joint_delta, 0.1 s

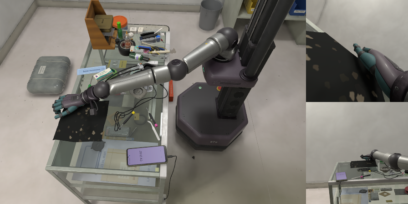R joints -42 91 -79 24 65 22 19, 836 410 716, 43 12 -89, 88 16 45, 0, tips 64 96 79, 23 80 105, 5 84 111, -13 78 106, -32 68 91. Torso joints 470. Camera 385 966 1631, 3 -58 -81, -100 -6 0

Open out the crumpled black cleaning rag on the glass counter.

R486484564543531485407500t500500500i500500500m500500500r500500500l500500501
